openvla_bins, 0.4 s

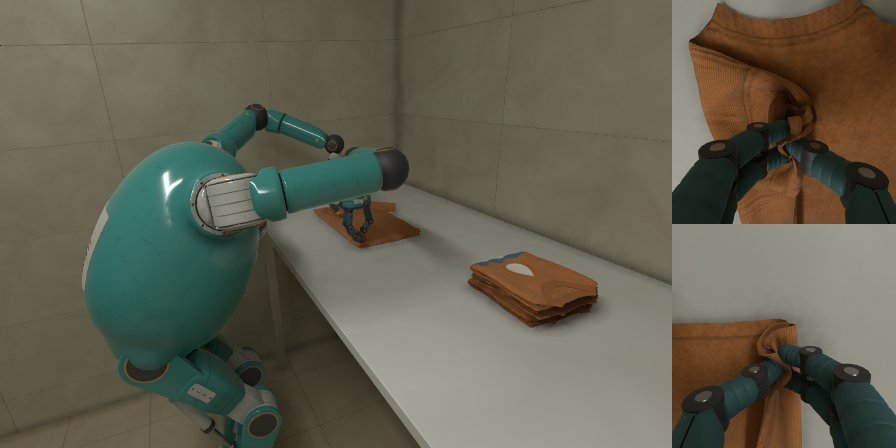R 68 32 1220, 5 94 34, -92 18 -36, 0, tips 0 -9 145, 12 3 147, -12 3 147. L 4 -66 1492, 4 94 34, 98 -10 17, 0, tips 0 10 145, 12 -2 147, -12 -2 146. Base. Camera 490, -5 -94 -34

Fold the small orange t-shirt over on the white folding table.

126 131 128 128 128 128 0 128 128 128 128 128 128 128 128 128 126 133 128 128 129 126 1 128 128 128 128 128 128 128 128 128 128 128 128
